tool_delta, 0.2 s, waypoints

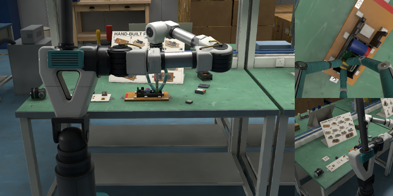R 36 552 1570, 1 100 6, 2 -6 100, 11, tips 0 -10 198, 11 5 199, -12 6 199. Base. Camera 1398, -1 35 94, 100 2 0

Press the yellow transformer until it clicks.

R500500511500500500503t500516494i471486487m529488487 B500500500
